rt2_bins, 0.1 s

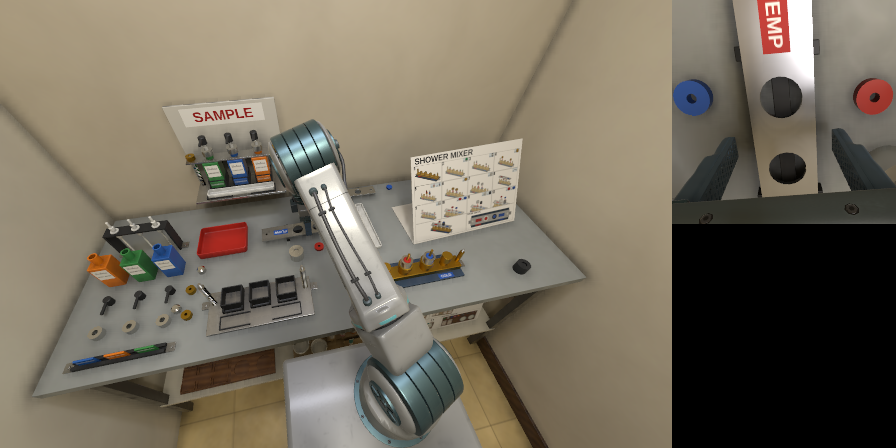R 621 112 43, 0 0 -100, -100 -1 0, 80. Base. Head -12 49. Camera 0 134 735, 65 -13 -75, -20 -98 0

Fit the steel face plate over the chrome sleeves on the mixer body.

0 128 128 125 128 128 128 69 128 128 128 128 128
